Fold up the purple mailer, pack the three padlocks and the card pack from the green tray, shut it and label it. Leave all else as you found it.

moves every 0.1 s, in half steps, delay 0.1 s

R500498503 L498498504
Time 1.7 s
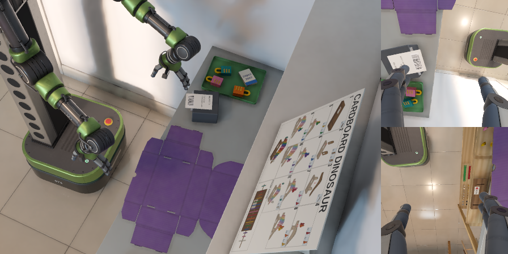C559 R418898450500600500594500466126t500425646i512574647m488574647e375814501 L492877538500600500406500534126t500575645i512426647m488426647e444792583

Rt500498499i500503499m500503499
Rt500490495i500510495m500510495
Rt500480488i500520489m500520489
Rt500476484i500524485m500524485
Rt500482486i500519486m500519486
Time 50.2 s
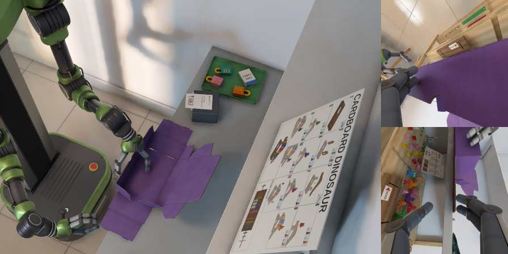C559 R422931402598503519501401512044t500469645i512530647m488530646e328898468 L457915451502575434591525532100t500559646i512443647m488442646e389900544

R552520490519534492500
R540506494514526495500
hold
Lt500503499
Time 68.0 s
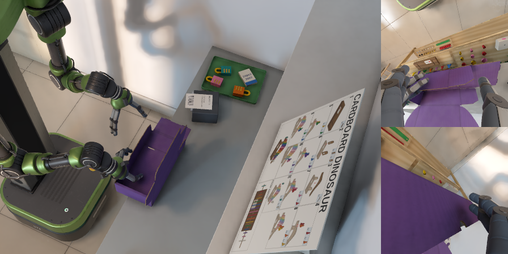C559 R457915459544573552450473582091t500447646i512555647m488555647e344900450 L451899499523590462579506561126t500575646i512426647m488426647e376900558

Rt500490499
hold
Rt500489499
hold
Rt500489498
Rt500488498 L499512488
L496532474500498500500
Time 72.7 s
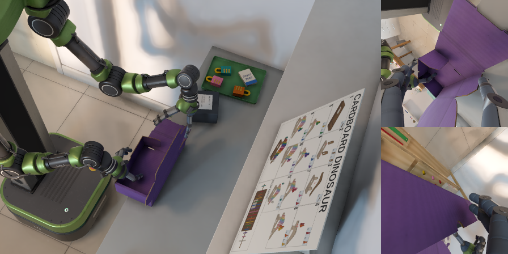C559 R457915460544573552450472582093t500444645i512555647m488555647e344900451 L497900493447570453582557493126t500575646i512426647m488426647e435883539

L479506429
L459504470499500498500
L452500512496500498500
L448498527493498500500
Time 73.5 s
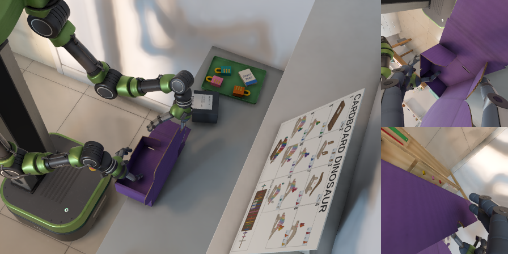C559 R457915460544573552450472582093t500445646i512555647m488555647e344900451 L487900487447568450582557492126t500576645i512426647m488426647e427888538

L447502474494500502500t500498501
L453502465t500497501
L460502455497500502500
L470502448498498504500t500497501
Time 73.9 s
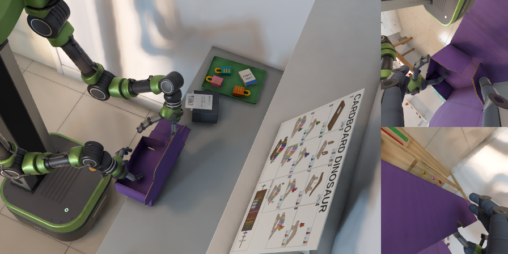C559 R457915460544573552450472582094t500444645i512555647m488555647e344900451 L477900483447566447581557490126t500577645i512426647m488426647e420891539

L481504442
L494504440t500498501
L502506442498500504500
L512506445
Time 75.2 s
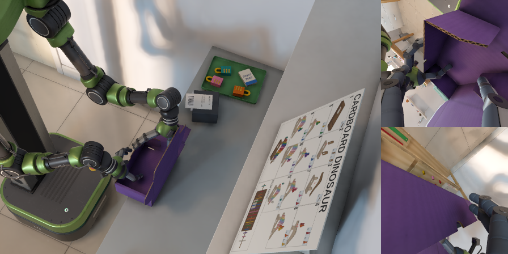C559 R457915460544573552450472582094t500444645i512555647m488555647e344900451 L475901466445564446580559489126t500574646i512426647m488426647e421890533

L503502498
hold
Lt500502499
hold
Rt500482496
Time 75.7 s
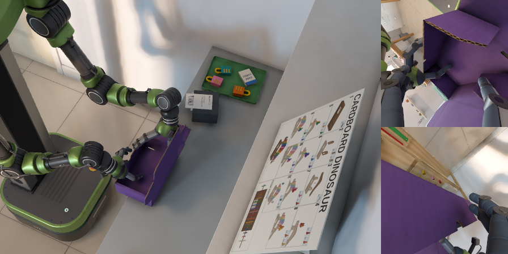C559 R457915460544573552450472582094t500444646i512555647m488555647e344900451 L475901466445564446580559489126t500575645i512426647m488426647e421890533

hold
Lt500501500
hold
L500504503
Rt500482495 L492504523
L487502547t500499500
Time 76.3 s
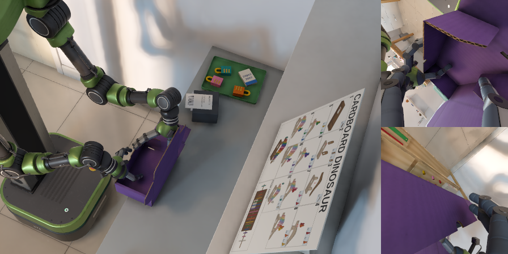C559 R457915460544573552450472582094t500444646i512555647m488555647e344900451 L475902467445564446580559490126t500576645i512426647m488426647e420890533

L493500562
L501502563
L508504553500500500500
Rt500483496 L514504540
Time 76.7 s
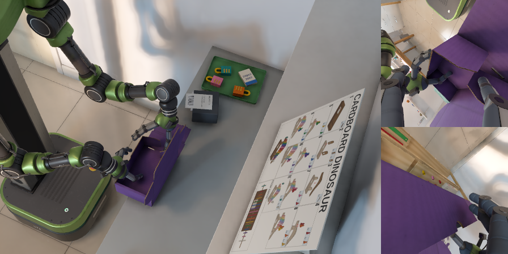C559 R457915460544573552450472582094t500444645i512555647m488555647e344900451 L474902477446564446580559490126t500575645i512426647m488426647e418892537

L517504527
L519504523
Rt500483497 L521504519
L524504523502496499500t500495500i500504500m500505500
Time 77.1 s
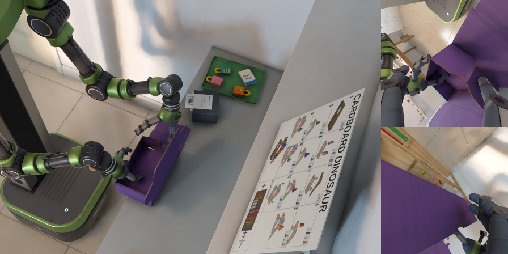C559 R457915460544573552450472582094t500444645i512555647m488555647e344900451 L477902483446564445580559489126t500575645i512426647m488426647e419892540

L534500540503474500500t500488500i500512500m500512500
L543496560506450501500t500488500m500511500
L540494572505434507500t500489499i500510499m500511499
L527496569504432512500t500489500i500510500m500511500
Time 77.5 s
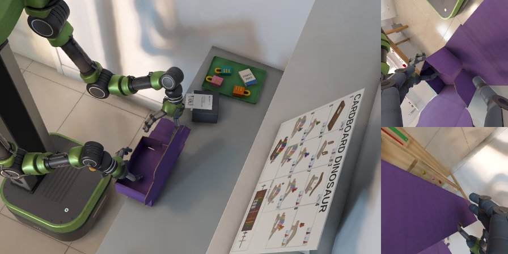C559 R457915460544573552450472582094t500444645i512555647m488555647e344900451 L484902493460565435579560511105t500561645i512439647m488439647e417893544

L514500557497434524500t500488500i500511500m500511500
L501502543489438533500t500487500i500512500m500512500
L496504535485440538500t500488500i500511500m500511500
Rt500483497 L491506531484442539500t500488500i500511500m500512500
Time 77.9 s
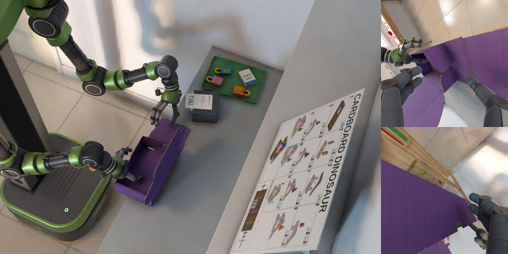C559 R457915460544573552450472582094t500444645i512555647m488555647e344900451 L486902501477557421561571534080t500548645i512451647m488452647e413895548

L488506531483442542500t500495500i500511500m500511500
L485506530483440542500t500495500i500505500m500505500
L483506532483440542500t500497500i500505500m500504500
L483506532482440540500t500494499m500504499
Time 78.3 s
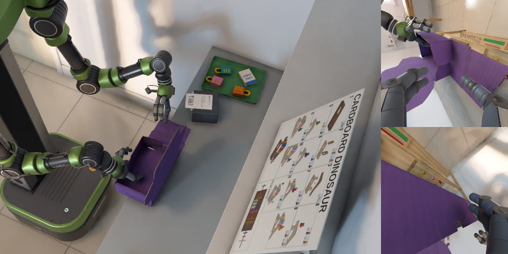C559 R457915460544573552450472582094t500444646i512555647m488555647e344900451 L484902507496544411526587542061t500539645i512461647m488462647e405898551

L485506530482442540500t500498500m500502500
L484506529482442540500
Rt500484497 L484506529482440540500
L484506529481440538500
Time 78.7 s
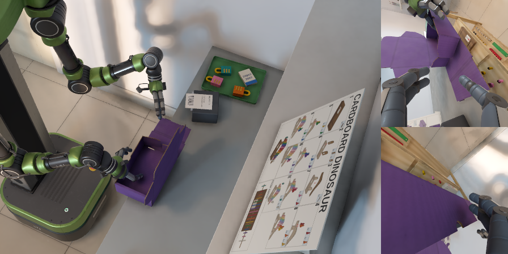C559 R457915460544573552450472582094t500444646i512555647m488555647e344900451 L481903513520536409488593534056t500537645i512464647m488464647e395900553

L485508528481440538500
L487512524480442541500
L490520524474448543500
L493530525466458542500
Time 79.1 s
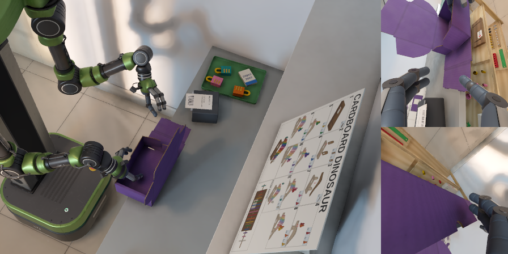C559 R457915460544573552450472582094t500444646i512555647m488555647e344900451 L479904518545533417456589512056t500537645i512464647m488464647e383900552

L497544524454466538500
L501556519444472535500
L503564518440472533500
L505566514441474530500
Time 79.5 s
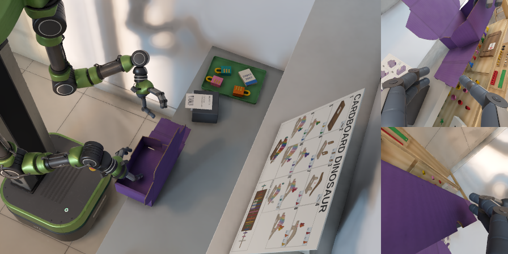C559 R457915460544573552450472582094t500444646i512555647m488555647e344900451 L479912523555521419437574476056t500537645i512464647m488464647e377900551

L510558507448474527500
L520546498458476520500
L536528484475478513500
Rt500485497 L545512473489480505500
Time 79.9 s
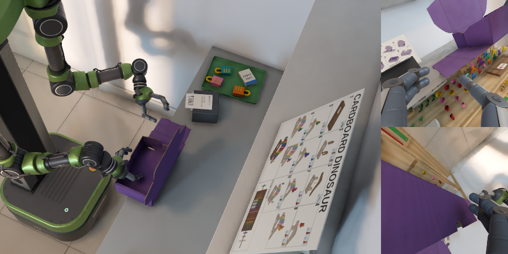C559 R457915460544573552450472582094t500444646i512555647m488555647e344900451 L481921524566506425433551446056t500537645i512464647m488464647e375900550

L537502476
L520500486500494500500
hold
hold
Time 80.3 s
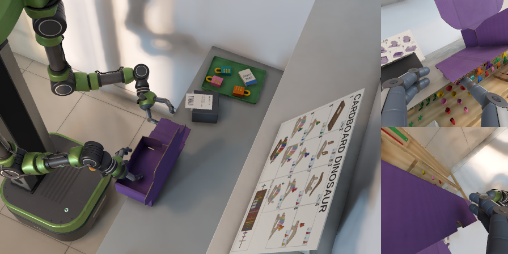C559 R457915460544573552450472582094t500444646i512555647m488555647e344900451 L487922521571504430437549439056t500537645i512464647m488464647e376900550

hold
L502496496
L502490496
L504472495499500498500
L504456495499502496500
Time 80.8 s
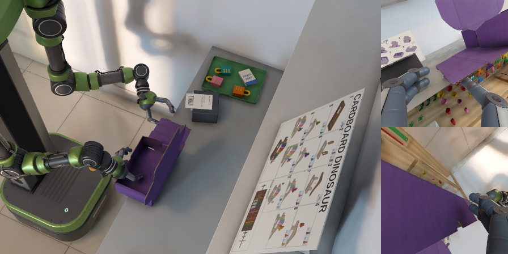C559 R457915460544573552450472582094t500444646i512555647m488555647e344900451 L487921521571504430437549439056t500537645i512464647m488464647e376900550

L507444490498502494500
L511440485497502492500t500501500m500499500
L514440478497504492500
L516442471495504496500
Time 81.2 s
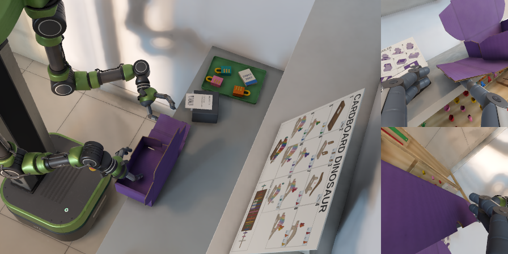C559 R457915460544573552450472582094t500444646i512555647m488555647e344900451 L488909519570500429438550440057t500538645i512464647m488464647e376900551

Rt500486497 L524442458487510517500
L529444445477514541500
L530450432471520560500
L525460425471518565500t500499500m500501500
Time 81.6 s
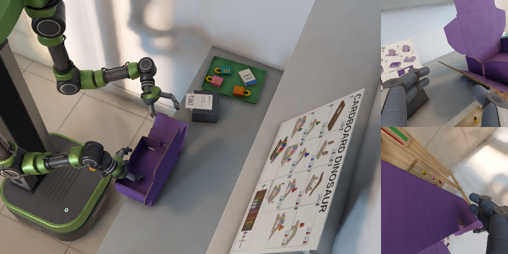C559 R457915460544573552450472582094t500443645i512555647m488555647e344900451 L492900512565504425429535440057t500538645i512464647m488464647e382900552

L514470431473510561500
L502482437475500557500t500499500i500501500
L492490441478492555500
L490494441480490554500t500499500m500501500
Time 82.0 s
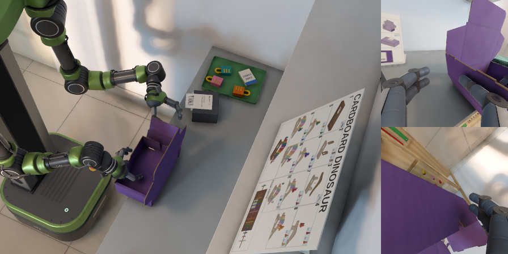C559 R457915460544573552450472582094t500444645i512555647m488555647e344900451 L494895498558515420420491440055t500536645i512464647m488464647e390900552

L489498439480488554500
L486504439481488556500i500501500
L478508442484478553500m500501500
Rt500487498 L470510445489466550500t500499500
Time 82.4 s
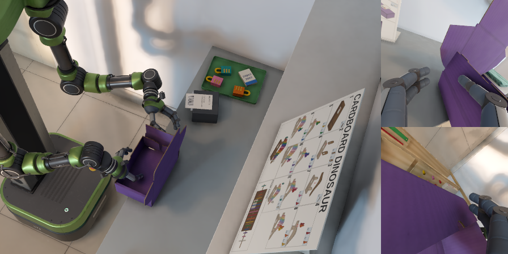C559 R457915460544573552450472582094t500444645i512555647m488555647e344900451 L492895489557525422432462438053t500535645i512465647m488465647e388900551

L463516448493458549500t500500501i500501500m500501500
L462518451497458547500t500500501
L467520457505468531500t500497499i500504499m500504499
L477522465517478513500t500501500i500503500m500503500
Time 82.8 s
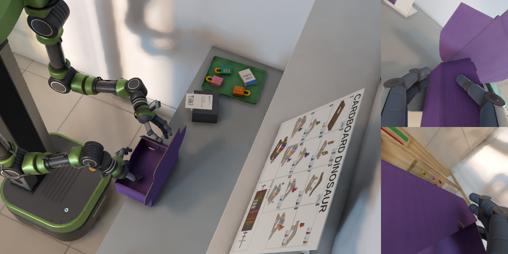C559 R457915460544573552450472582094t500443645i512555647m488555647e344900451 L485898481565541436464443426049t500532646i512465647m488466647e376900554

L485524472526486501500
L488526477530490498500t500500501i500504500m500503500
L494526485535498494500t500497500i500503500
L500526490540508491500t500490498i500507499m500507499
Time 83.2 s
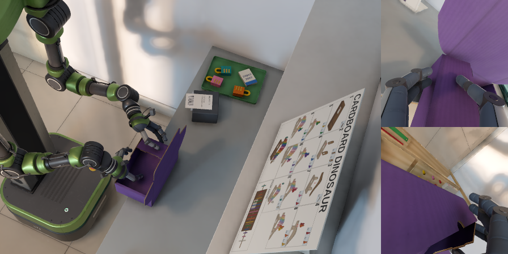C559 R457915460544573552450472582094t500444645i512555647m488555647e344900451 L482902476570551449472454416044t500531645i512469647m488469647e373900556

L505526494543514489500t500490498i500506499m500507499
L507524493543516489500t500492498m500505499
L505524494542514490500t500493498i500504499m500505499
L505522494539510492500t500501500i500498500m500500501
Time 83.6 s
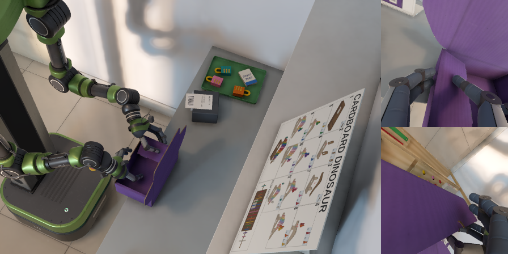C559 R457915460544573552450472582094t500444645i512555647m488555647e344900451 L483906475570558458463479410032t500523644i512475646m488474646e377900555

Rt500488498 L507522495537506493500t500500501i500499500m500501500
L507520495535502497500t500500501i500500501m500502500
L508520497533500498500t500497500i500502500
L508518497529500499500
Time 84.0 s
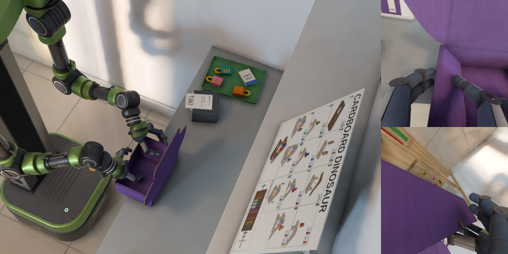C559 R457915460544573552450472582094t500444645i512555647m488555647e344900451 L483909475571563469459501409031t500523644i512475646m488475646e381900552

L507516500523500501500
L507514500518500502500t500497500i500502500m500502500
L507514500514498502500i500502500
L507512503511498505500i500502500m500502500
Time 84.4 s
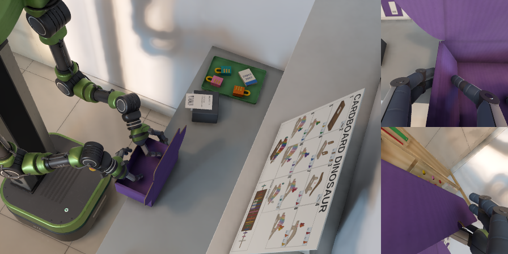C559 R457915460544573552450472582094t500444645i512555647m488555647e344900450 L484912475571566478459514410026t500520644i512477646m488477646e385900550

L506510505t500497500i500503500m500503500
L506508505498500504500t500496500i500503500m500503500
L506506505495500503500t500495499i500504499m500504499
L507508507492500503500t500494499m500504499
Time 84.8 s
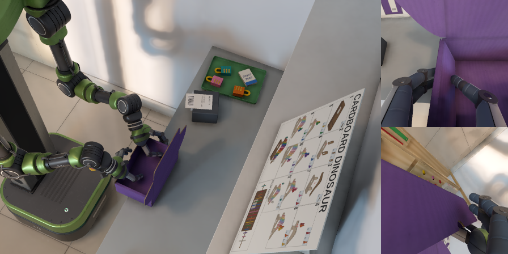C559 R457915460544573552449472582094t500444645i512555647m488555647e344900451 L485913476570569479459514410022t500519644i512481646m488481646e386900549

L509508509492500503500t500493498i500503499
L507508510491500504500i500503499m500503499
L507506510491500504500t500492497i500503499
L507506507489500505500t500490497i500503499m500502499
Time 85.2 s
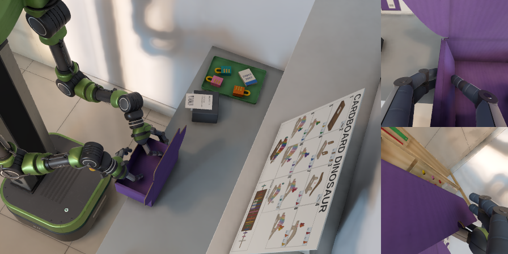C559 R457915459544573552449472582094t500444646i512555647m488555647e344900450 L485913477568569475458509409019t500520644i512483645m488484645e386900550

L507504507484498509500i500503499m500502499
L506500505478498511500t500488496i500503499m500503499
L506498505472498513500i500503499
L506496505470500514500t500485495i500504499m500505499
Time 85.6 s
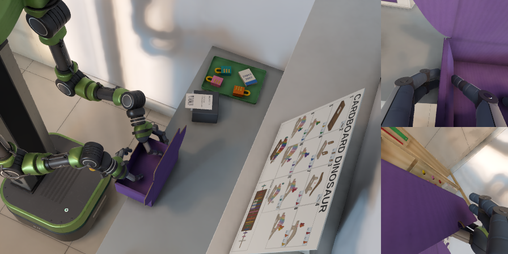C559 R457915459544573552449472582093t500444646i512555647m488555647e344900450 L485913477564569468459497409018t500520644i512485644m488485644e385900550

L506494505472500513500t500484495i500504499
L505494504477500509500t500484494i500504499m500507498
L505494504t500483494i500505499m500509498
L505494504491498501500t500482493i500505499m500510497
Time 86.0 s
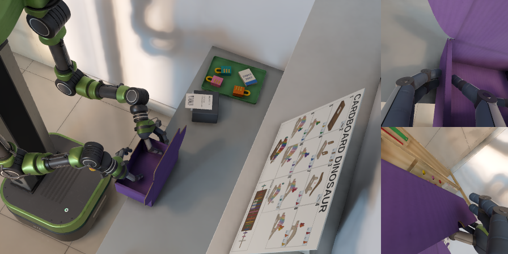C559 R457915459544573552449472582093t500444646i512555647m488555647e344900451 L485913477559569457459480411016t500519645i512487644m488485644e384900551

Lt500481492i500506498m500511496
Lt500480492i500507498m500512496
L504496502t500479491m500513496
Lm500513495
Lt500478490i500508497m500514495
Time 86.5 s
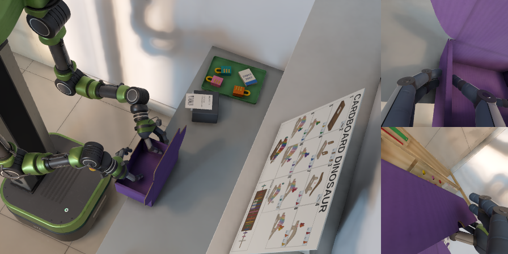C559 R457915459544573552450472582093t500444646i512555647m488555647e344900451 L485913477559568456460478411015t500518645i512488644m488485645e384900551

hold
L505492504490500503500t500477489i500509496m500515494
L505490504483500507500
L505490504483498507500t500475488i500510496m500517493
L504490502490498503500
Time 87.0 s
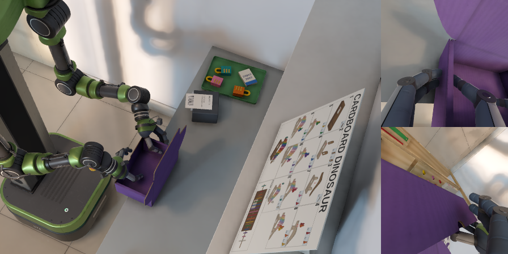C559 R457915459544573552450472582093t500444646i512555647m488555647e344900451 L485913477557567453460472413014t500518645i512488644m488484645e384900551

Lt500474487i500510496m500518492
hold
Lt500475486i500511495m500520491
Rt500487497 Lt500474486i500513494m500522490
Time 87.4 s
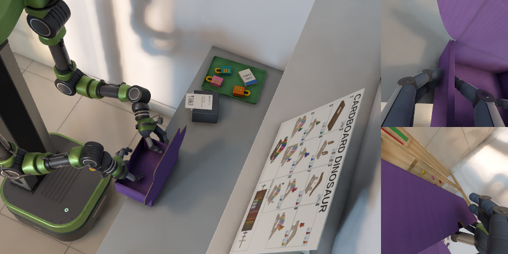C559 R457915459544573552450472582093t500444646i512555647m488555647e344900451 L485912477556567451461470413011t500515644i512489644m488485645e383900551

hold
Li500514495m500523490
Rt500486498
Lt500476487i500514494m500524489
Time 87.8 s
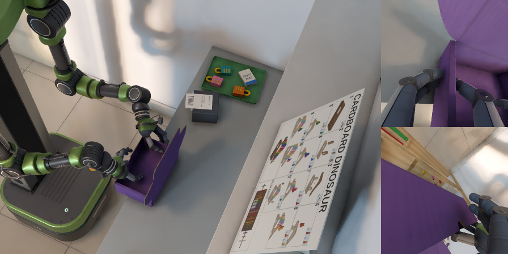C559 R457915459544573552450472582093t500444645i512555647m488555647e344900451 L486912477557567451461470413006t500511643i512491644m488486644e383900551

hold
hold
L501492502490500503500
L501490502483500507500
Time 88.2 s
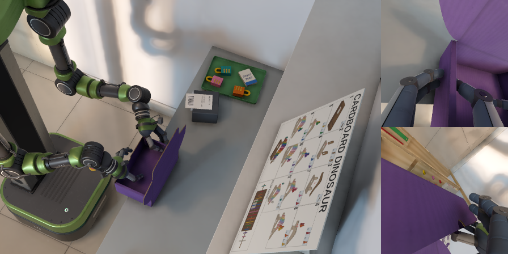C559 R457915459544573552450473582094t500444645i512555647m488555647e344900451 L486912477557566451461470413005t500511643i512491644m488486644e383900551

L501492502483500507500
Lm500525488
L500492500
hold
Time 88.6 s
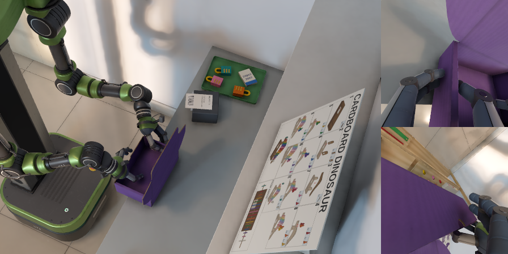C559 R457915459544573552450473582094t500444645i512555647m488555647e344900451 L486912477554564446462462416005t500511643i512492644m488486645e383900551

hold
R500506493508506511500t500499500i500498500m500498500 L499502498520500490500
R506490488509510513500t500507501i500494501m500494501 L500510497539500482500
R516488484508510511500t500514501i500490501m500490501 L510510493536498484500
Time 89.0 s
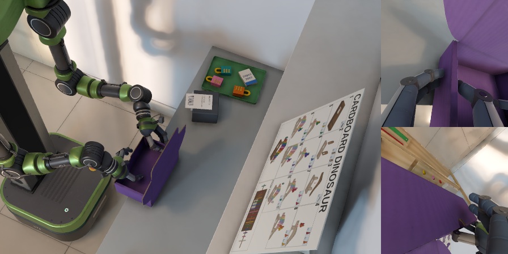C559 R458914459543574552452470583090t500446646i512553647m488553647e345900450 L486913477558567453460474412004t500511643i512492644m488488644e384900551

R527488483t500515500i500489500m500489500 L519508489520498493500
R536492482t500496499i500503499m500503499 L531506485
R544496479501498502500 L539506482
R548498478m500508500 L546506479
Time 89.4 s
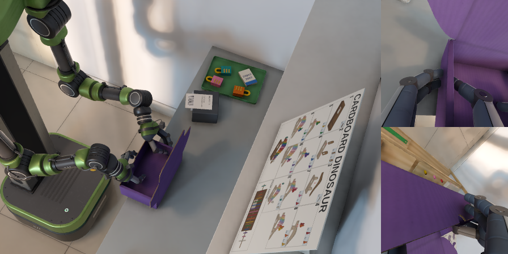C559 R463913456543574552455467583078t500453646i512548647m488548647e351899450 L491913475561568460460483410004t500511643i512491644m488488644e387900549

R550500477i500503500m500503500 L548506478498498501500
R550498477t500499500 L550506477
R549498475m500499500 L546506479
R542498480500498500500 L543506481
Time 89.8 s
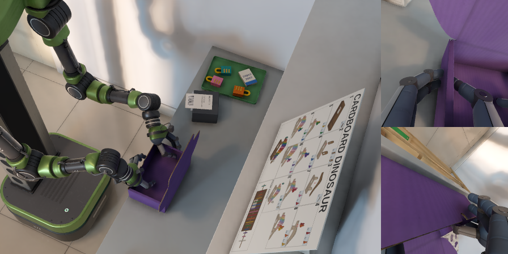C559 R472913451542574553454466582089t500447645i512552647m488553647e360898448 L500913471561568460460483410004t500511643i512491644m488488644e396899546

R537494483500500500500t500499500m500501500 L536506484501498502500
R526466489501506504500m500501500 L522506489
R523436494502516513500
R540424498507538530500
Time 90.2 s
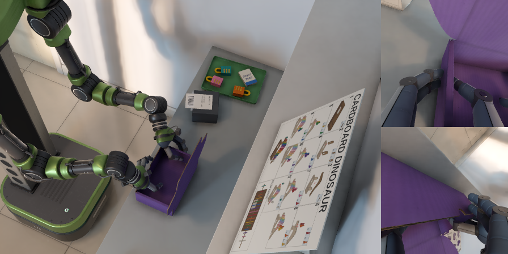C559 R478910448541574553456465583090t500446645i512553647m488553647e368895446 L506913468561569461461483409004t500511643i512491644m488488644e402898542

R567432501511558546500m500499500
R587440502512572558500
R593444502513574560500 Lt500478489m500523488
R589446510512564548500
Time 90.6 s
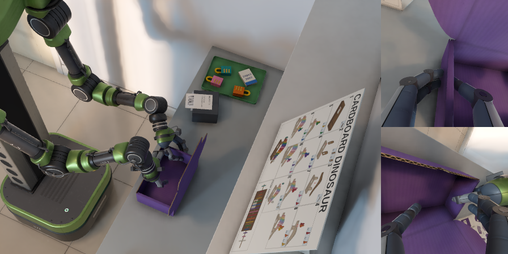C559 R491898448536582544499452588090t500446645i512553647m488553647e389885446 L506913468562569461461483409004t500511643i512491644m488489644e402898542

R584452521512548533500
R577464548505528524500
R571474572500512520500
R565486591497498512500
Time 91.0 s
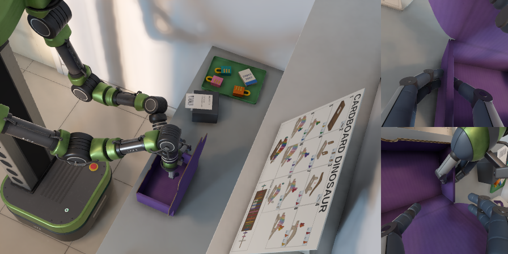C559 R506891453529587540534451581090t500446645i512553647m488553647e412864447 L506913468562568461461483409004t500511643i512491644m488489644e402898542

R558494594497490502500
R546506588499490498500
R536512575
R522512548500498497500
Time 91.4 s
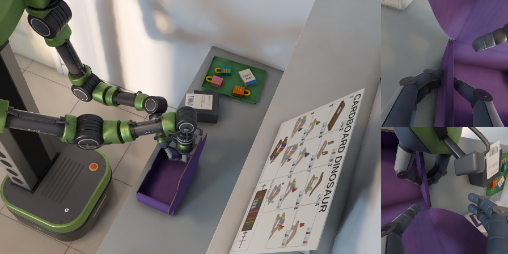C559 R517891471524588540532454583090t500446645i512553647m488553647e424844457 L506913468562568461461483409004t500511643i512491644m488489644e402898542

R508506521
hold
hold
hold
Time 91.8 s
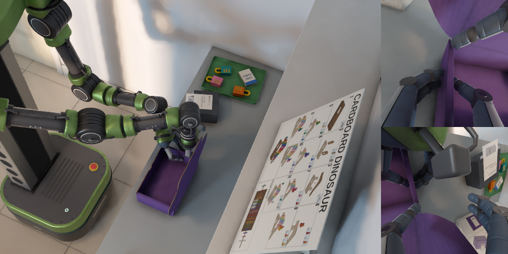C559 R519891474525588540531454583090t500446645i512553647m488553647e424842459 L506913468562568461461483409004t500511643i512491644m488489644e402898542

Lm500523487
hold
R496498498
hold
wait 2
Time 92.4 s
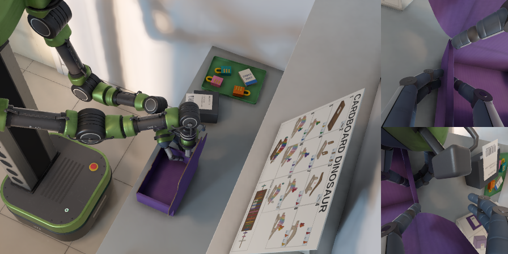C559 R519891474525588540531453583090t500446645i512553647m488553647e424842459 L506913468562568461461483409004t500511643i512491644m488489644e402898542

R500508497500498500500 Lt500480490i500512495
R502518496 Lt500483492i500509496m500520489
R502522499500498500500 Lt500485494i500508497m500519490
R500522500 Lt500486495i500506498m500518491
